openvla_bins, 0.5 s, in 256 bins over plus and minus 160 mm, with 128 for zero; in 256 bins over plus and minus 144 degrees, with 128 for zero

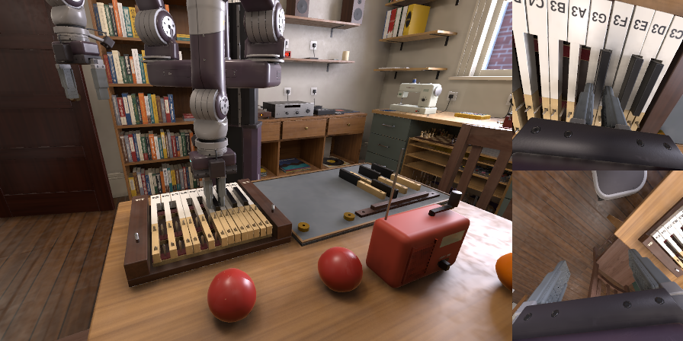R -449 -203 631, -1 93 37, 96 11 -25, 94. L -98 73 569, -1 93 37, 92 -13 37, 17. Base. Camera 341, 1 -93 -36

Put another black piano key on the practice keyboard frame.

128 128 128 128 128 128 255 152 94 129 128 128 128 47 128 128 128
